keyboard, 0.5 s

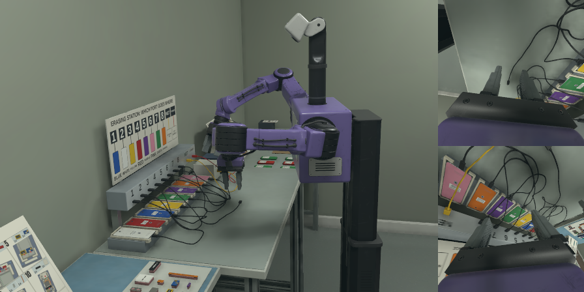R -57 478 1834, -36 90 -24, 57 1 -82, 84. L 27 556 1595, 5 98 17, -97 1 26, 40. Base. Camera 691, -1 24 97, 100 5 0

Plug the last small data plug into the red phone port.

R> d44 r10 w60 k3 q13 j2 L> d12 f21 w69 k5 q1 j1
